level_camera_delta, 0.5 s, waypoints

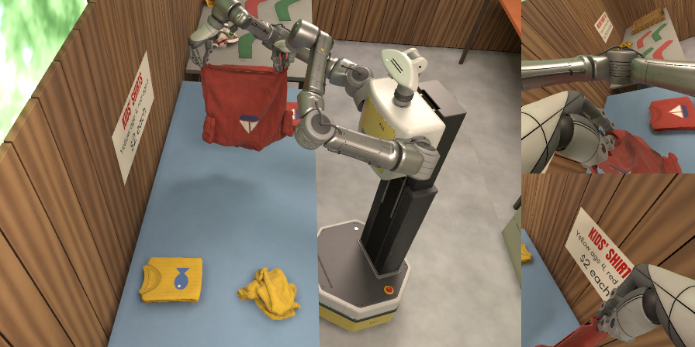R -176 1046 1493, 0 100 -2, -93 0 -37, 0, tips 17 42 135, 25 55 136, 10 58 137, -11 51 132. L 134 1045 1479, 0 100 -2, 53 -2 -85, 0, tips 20 -57 129, 27 -66 137, 5 -56 134, -11 -54 131. Base. Camera 1590, 3 74 67, 100 -4 0

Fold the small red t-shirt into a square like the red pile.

R499484464502500500500t507547472i492471484m495482491r500501499 L497486465501500500500t503473483i493531485m501509494r500501500 B500498498
